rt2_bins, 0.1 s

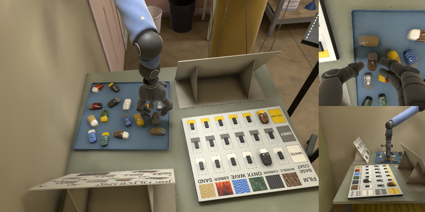R 732 -576 59, -1 0 -100, -11 -99 0, 40, tips 0 -32 176, 15 31 178, -15 30 178. Base. Camera 1342 -519 886, -61 -4 -79, 2 100 -6

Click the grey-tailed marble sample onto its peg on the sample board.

0 128 128 127 128 128 128 187 128 128 128 128 128 128 128 128 128 128 128 128
